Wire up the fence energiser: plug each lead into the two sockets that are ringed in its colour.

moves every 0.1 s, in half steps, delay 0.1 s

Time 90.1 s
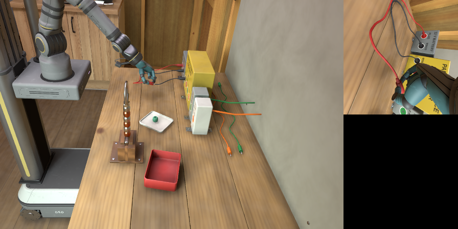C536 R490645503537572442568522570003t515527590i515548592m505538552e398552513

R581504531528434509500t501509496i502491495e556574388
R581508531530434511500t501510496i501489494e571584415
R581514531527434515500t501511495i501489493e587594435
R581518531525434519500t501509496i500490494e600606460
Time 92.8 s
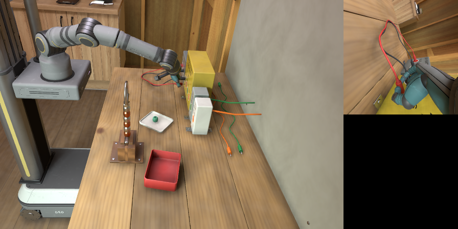C536 R522651517545589504492500600004t515527591i515548592m505538552e430588493

R516500501
R512500500
hold
Rt499506498
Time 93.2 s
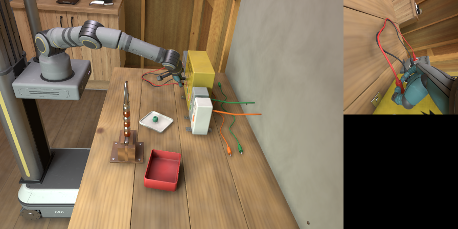C536 R524651517545589504492500600004t515527591i515548592m505538552e432591494

Rt500507497i502493496
Rt500508496i502491495
Rt500509496
R504500500t501515493i502486491m500500501
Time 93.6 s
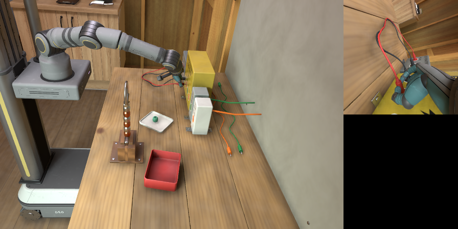C536 R524651517545589504492500600003t515527590i516548591m505538552e432591495

R508498500t502521487i504480485
R512498500
R516498499t502522487
R516500499
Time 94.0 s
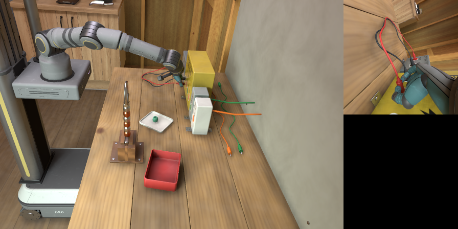C536 R525651517545589504492500600002t516528590i515548591m505538553e433592495

R516498499i505479484m500500499
R520498499
R520498499
R522498499
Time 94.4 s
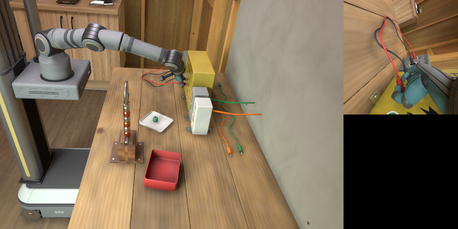C536 R526651517544589504491500600002t517529590i516548592m505538553e434594497

R524496499
R520496499
hold
hold
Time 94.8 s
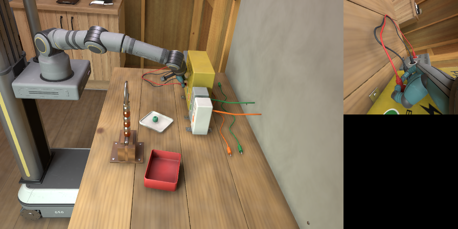C536 R528651517544590504491500600001t518529589i516548592m505538552e436597498

R516496499
hold
R516496499500502498500
hold
R514496499t499518490i504481486
R508496500t498516492i503483489
R502496500t498514493i503484490
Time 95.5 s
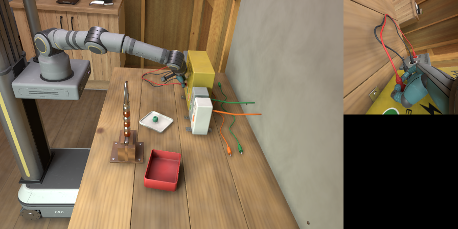C536 R528651517545589504491500600001t519529589i516548592m505538552e436598499

R496496502t498512494i503485491
R492498502t498509496i501489494
R492498502t500503499i501496498
R494496502t501500500i501500500
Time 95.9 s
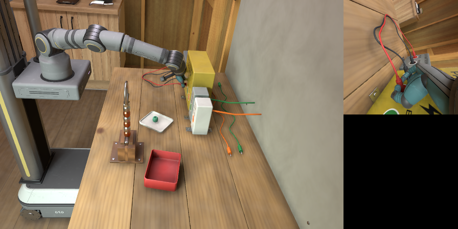C536 R527651517545589504492500600002t518528589i515548592m505538552e435595497

Rt502500500i501501500
Rt501499499i500502499
Rt501499499i500502499
Rt500496500i499506499m500500502
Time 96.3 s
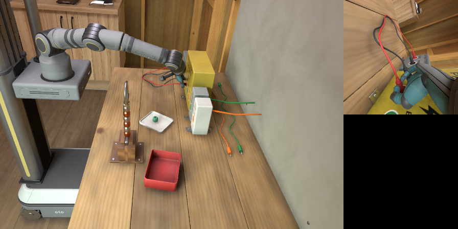C536 R527651517545589504492500600006t518526590i516551592m505538552e434594496

Rt498495502m500499505
Rt496495501i499504500
Rt496499500m500500505
Rt498502500m500500505
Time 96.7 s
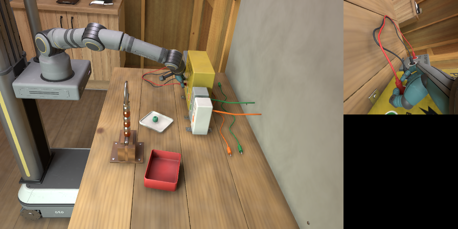C536 R527651517545589504492500600013t516521591i515556592m505537557e434594496

Rm500500505
hold
hold
hold
Re504492512
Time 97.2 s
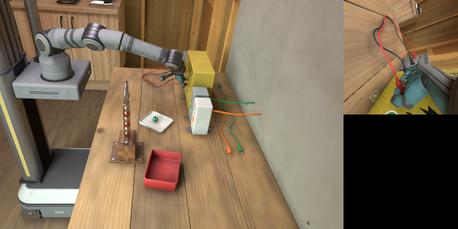C536 R527651517545589504492500600010t515523591i515556592m505537562e434594496

Re505486522
hold
Re505486526
hold
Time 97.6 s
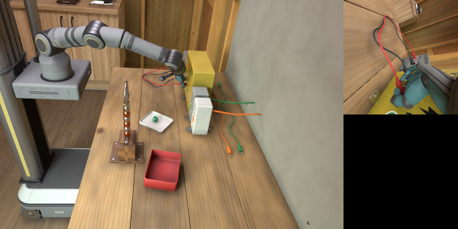C536 R527651517545589504492500600010t515523591i515556592m505537562e434592499

hold
hold
hold
R500498498
hold
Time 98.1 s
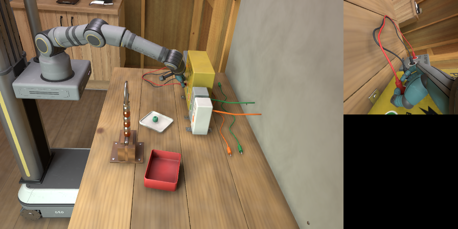C536 R527651517545589504492500600010t515523591i515556592m505537562e435591501

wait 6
R492486500t499497500i499502500
R480470497
R452450494500502500500
R424436489502508502500t500499500i500501500
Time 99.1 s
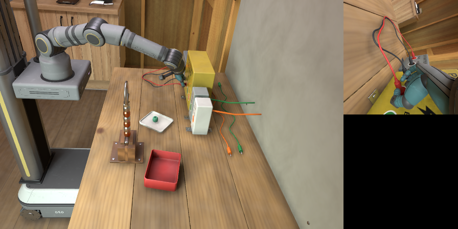C536 R526649517545589504492500600013t514522591i514557592m505537562e434589501

R417420479508526506500
R425408469512544510500
R441402464517558515500
R455406462517560515500
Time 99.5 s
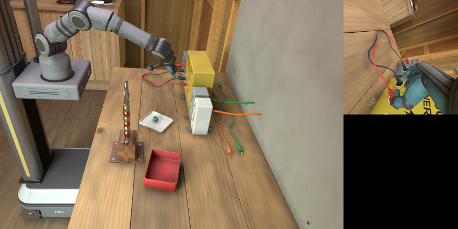C536 R514638515544590501503497600014t514521591i514558592m505537562e422572498

R469424469516552511500
R479444475512538506500
R489466486508522504500
hold
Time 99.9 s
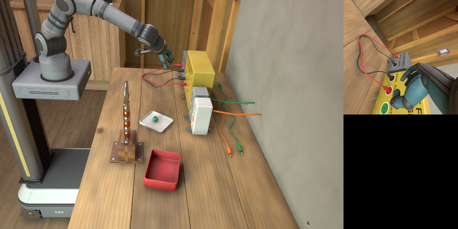C536 R508625509538592497533489594014t514521591i514558592m505537562e411562501

hold
hold
hold
R500502498500502500500
R500506498500506504500e504498510
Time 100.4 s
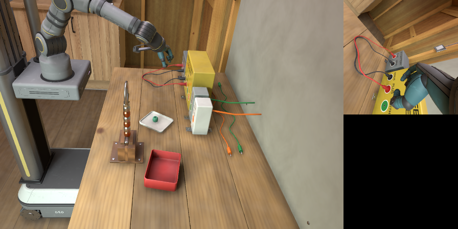C536 R507622508537593497537488592014t514521591i514558592m505537562e409561502

R500512494502514508500e505496516
R498518490503524516500e509496526
R499522484505536522500e511494532
R497520476505548526500e510492540
